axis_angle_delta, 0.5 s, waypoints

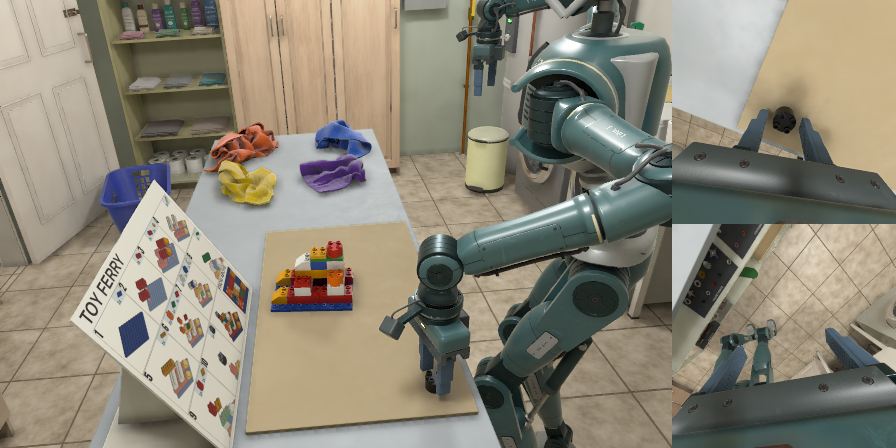R 346 -333 249, 0 0 -100, 0 -100 0, 110. L 115 588 35, 1 -1 -100, 76 -65 1, 45. Base. Camera -108 1189 644, 48 -74 -47, -85 -52 -5

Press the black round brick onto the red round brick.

right position: 0.0 0.0 0.0
left position: 0.0 0.0 -1.2; rotation: 0.06 -0.13 0.99 0.5
base: 0.0 0.0 -0.1
